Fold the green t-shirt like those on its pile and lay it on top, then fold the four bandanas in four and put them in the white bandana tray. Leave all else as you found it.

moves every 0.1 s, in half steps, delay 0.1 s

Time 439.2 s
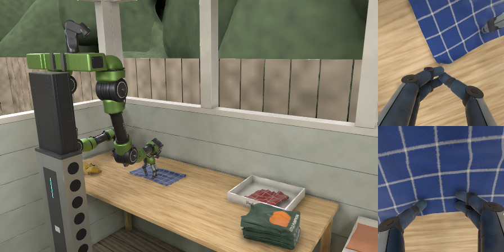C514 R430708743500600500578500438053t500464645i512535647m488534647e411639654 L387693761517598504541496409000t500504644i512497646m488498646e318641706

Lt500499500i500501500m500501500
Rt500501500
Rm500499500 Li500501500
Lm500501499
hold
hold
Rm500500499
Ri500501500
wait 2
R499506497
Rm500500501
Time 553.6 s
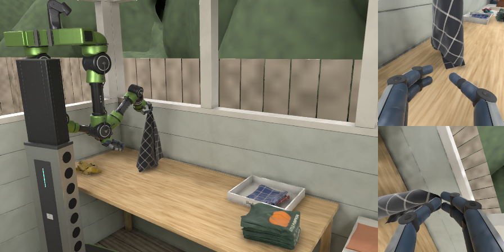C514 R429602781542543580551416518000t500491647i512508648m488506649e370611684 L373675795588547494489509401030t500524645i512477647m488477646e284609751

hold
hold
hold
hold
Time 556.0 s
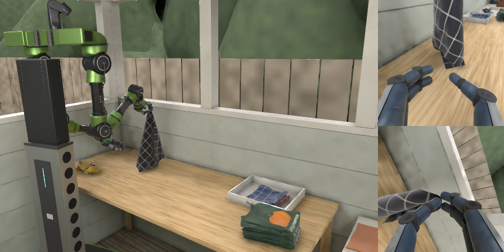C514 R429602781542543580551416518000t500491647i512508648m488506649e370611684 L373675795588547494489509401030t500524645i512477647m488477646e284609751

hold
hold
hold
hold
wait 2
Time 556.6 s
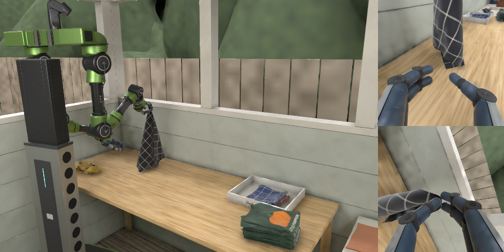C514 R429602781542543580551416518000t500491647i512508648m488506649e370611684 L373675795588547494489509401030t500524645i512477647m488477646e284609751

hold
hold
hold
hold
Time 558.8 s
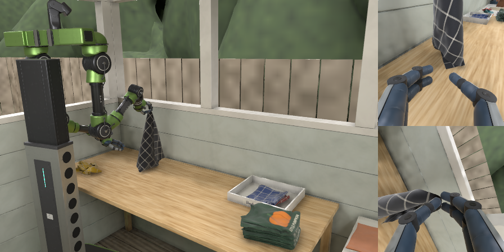C514 R430602781542543580551416518000t500491647i512508648m488506649e370611684 L373675795588547496490509401030t500524645i512477647m488477646e283609749

L471498507496470503500
L467498507495468504500
L466496509495464504500
L463496510494462503500
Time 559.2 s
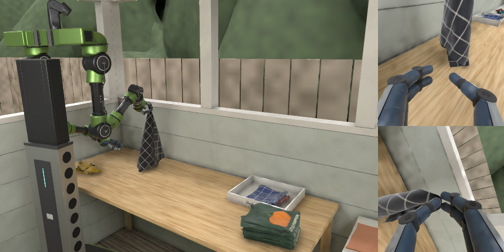C514 R429602781542543580551416518000t500491647i512508648m488506649e370611684 L368675797587549508506507400030t500524645i512477647m488477646e277611742

L463496510494458503500
L460496511494456503500
L458496512494452503500
L455496512493450505500
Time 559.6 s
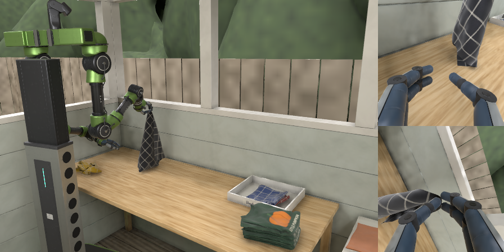C514 R429602781542543580551416518000t500491647i512508648m488506649e370611684 L363674799582551525527504404030t500524645i512477647m488477646e271611732

L452496513493450505500
L452496513493448505500
L451496515493448505500
L454494514493448505500
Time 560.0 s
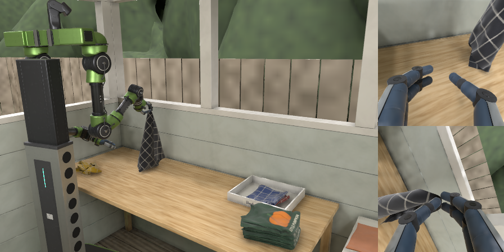C514 R429602781542543580551416518000t500491647i512508648m488506649e370611684 L356674801573555541549501413030t500524645i512477647m488477646e267611724

L454494514494450503500
L457494513495452504500
L459496512495454504500
L464496513495456504500
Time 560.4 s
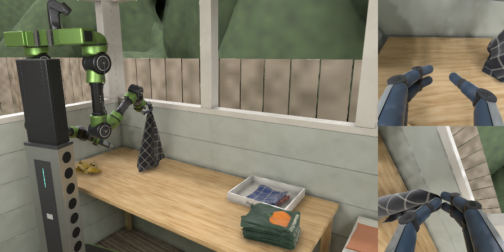C514 R429602781542543580551416518000t500491647i512508648m488506649e370611684 L349673804558558557570500429030t500524645i512477647m488477646e262609716

L465496511494460503500
L468496510494464503500
L469496511495466504500
L472498510496468503500
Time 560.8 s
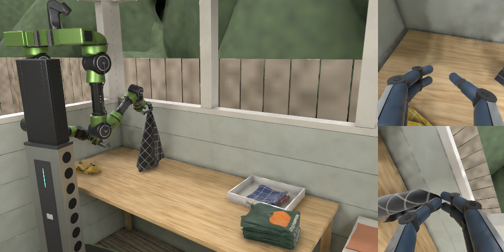C514 R429602781542543580551416518000t500491647i512508648m488506649e370611684 L342672806541562567585499448030t500524645i512477647m488477646e257608712

L475498509496470503500
hold
L489500503499488502500
hold
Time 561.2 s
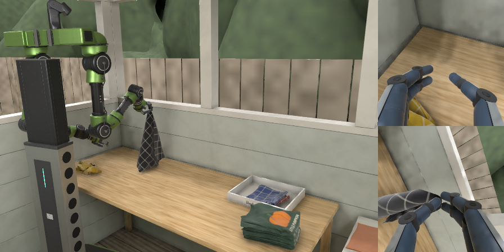C514 R429602781542543580551416518000t500491647i512508648m488506649e370611684 L339672808531564571592500460030t500524645i512477647m488477646e255607711

hold
hold
hold
hold
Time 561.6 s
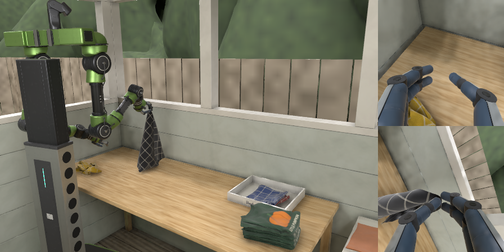C514 R429602781542543580551416518000t500491647i512508648m488506649e370611684 L338672808529564571593500462030t500524645i512477647m488477646e255607711

R496500503 B500499499
R494500506 B499498498
R489500512 B498496498
R486502518500498500500 L501500498 B497494497
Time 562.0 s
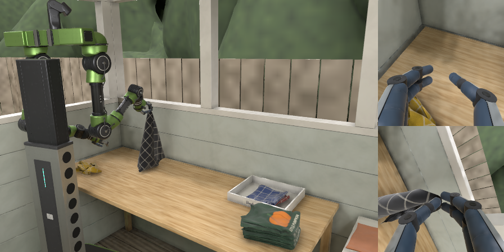C514 R429602781542543580551416518000t500491647i512508648m488506649e370611684 L338672808529564571592500462030t500524645i512477647m488477646e255607711

R482502522 B496492495
R479502527501496498500 B495491494
R473500533 B494490493
R468500539502496501500 B494489493
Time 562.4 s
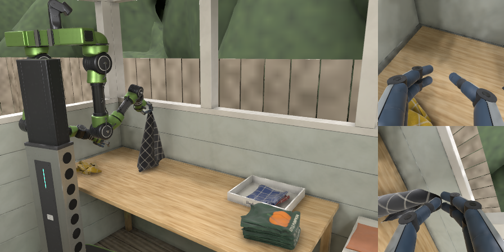C514 R430602780543542580551416517000t500491647i512508648m488506649e374611680 L343672804530564571592500461030t500524645i512477647m488477646e258607709

R463500544502494501500 B494488492
R461502547 B493487491
R460502549500494500500 B492486491
R459502551500494500500 B492486491
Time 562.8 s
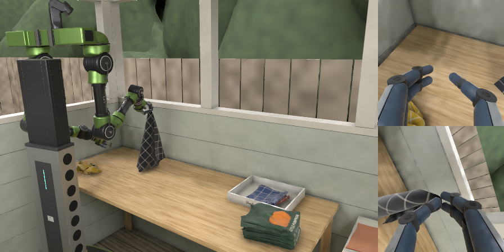C514 R430602780543542580551416517000t500491647i512508648m488506649e378611677 L348672800532564570591500459030t500524645i512477647m488477646e261607706

R458500553500494500500 B493485490
R455502555500494500500 B493485490
R456502558500494500500 B492485490
R455502555500494500500 B492485490
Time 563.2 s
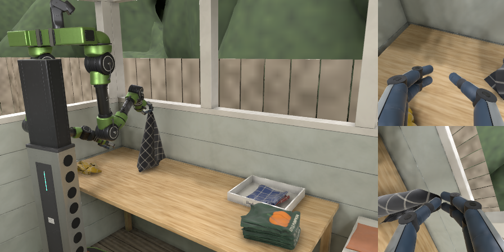C514 R431602780543542580551416517000t500491647i512508648m488506649e385611673 L356672793534564569590500456030t500524645i512477647m488477646e267607701

R454500553500494500500 B492485490
R455500551500494500500 B492486491
R458500550 B493486491
R460500549502494501500 B494487492
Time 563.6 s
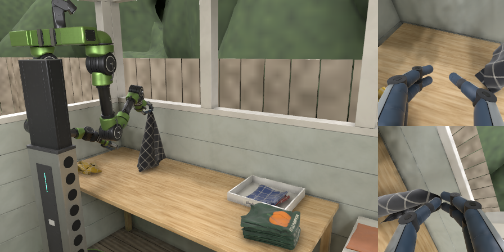C514 R431602779543542580551416517000t500491647i512508648m488506649e389611671 L362672787535564568589500454030t500524645i512477647m488477646e270607698

R462500546 B494488492
R467502541500496500500 B494490493
R468500535500496500500 B495491494
R472500531 B496492495
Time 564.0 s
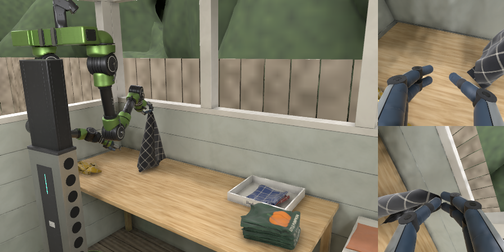C514 R431602780542542580551416517000t500491647i512508648m488506649e393611670 L368672781537564567588500452030t500524645i512477647m488477646e274607695

R477500526500496500500 B497493496
R484500521 B497495497
R488502514 B498497498
R491502509
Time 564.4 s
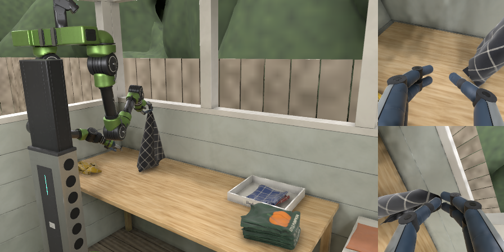C514 R430602781542542580551416517000t500491647i512508648m488506649e395610669 L371672778538564567587500451030t500524645i512477647m488477646e276607693

B500499499
R494500503 B500498499
R493500505 B500497499
R490500506 B500496499
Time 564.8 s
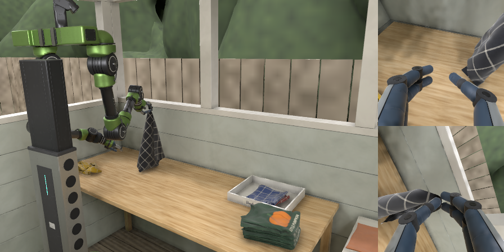C514 R429602781542542580551416518000t500491647i512508648m488506649e395610669 L372672777538564567587500450030t500524645i512477647m488477646e277607692

R486500509 B500495498
R481500510 B499493498
R479500514500498500500 B499492498
R475502516 B499491497
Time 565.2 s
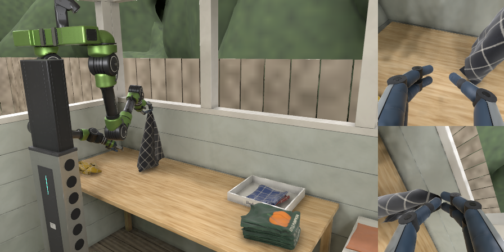C514 R430602781542542580551416517000t500491647i512508648m488506649e397610669 L374672776538564567587500450030t500524645i512477647m488477646e279607692

R472502519 B499490496
R468502522500498500500 B499488496
R465500522 B499487496
R464500526500496500500 B499487496
